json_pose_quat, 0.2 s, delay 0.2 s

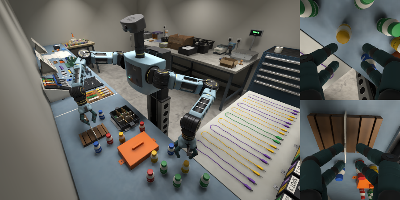R 475 -31 115, -2 29 -96, -100 -5 1, 20, tips 19 -18 131, 19 18 131, -19 18 131, -19 -18 131. L 175 539 127, 1 -1 -100, 69 -72 1, 41, tips 19 29 131, 19 -29 131, -19 -29 131, -19 29 131. Base. Camera 563 776 768, -49 -65 -57, -79 62 -3
{"right": {"position": [0.475, -0.031, 0.115], "rotation": [0.100, -0.715, 0.683, 0.110], "gripper": 0.020, "thumb": [0.019, -0.018, 0.131], "index": [0.019, 0.018, 0.131], "middle": [-0.019, 0.018, 0.131], "ring": [-0.019, -0.018, 0.131]}, "left": {"position": [0.175, 0.539, 0.127], "rotation": [0.007, 0.927, 0.375, 0.000], "gripper": 0.041, "thumb": [0.019, 0.029, 0.131], "index": [0.019, -0.029, 0.131], "middle": [-0.019, -0.029, 0.131], "ring": [-0.019, 0.029, 0.131]}, "base": [0.000, 0.000, 0.000]}

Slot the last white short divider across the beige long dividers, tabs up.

{"right": {"position": [0.481, -0.031, 0.096], "rotation": [0.103, -0.701, 0.698, 0.104], "middle": [-0.019, 0.019, 0.131], "ring": [-0.019, -0.017, 0.131]}, "left": {"position": [0.161, 0.551, 0.108], "rotation": [0.000, 0.924, 0.382, 0.000], "gripper": 0.042}}
